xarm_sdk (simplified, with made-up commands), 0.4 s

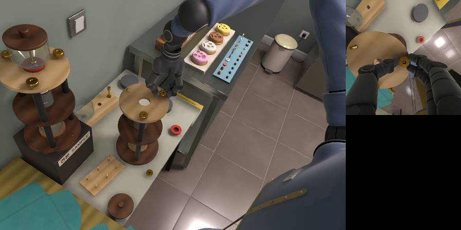R 674 -68 1095, 0 0 -100, -59 -81 0, 20, tips 0 -22 177, 15 20 179, -15 20 178. Camera 298 517 1816, 29 -56 -77, -75 -64 18
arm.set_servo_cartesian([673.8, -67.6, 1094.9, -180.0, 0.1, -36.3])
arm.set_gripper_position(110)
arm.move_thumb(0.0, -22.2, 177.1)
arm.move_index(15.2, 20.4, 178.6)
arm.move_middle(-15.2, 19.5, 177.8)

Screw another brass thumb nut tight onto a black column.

arm.set_servo_cartesian([675.6, -68.8, 1095.3, -180.0, 0.1, -80.1])
arm.set_gripper_position(26)
arm.move_thumb(0.0, -16.4, 175.6)
arm.move_index(15.2, 17.4, 177.8)
arm.move_middle(-15.2, 17.6, 177.1)
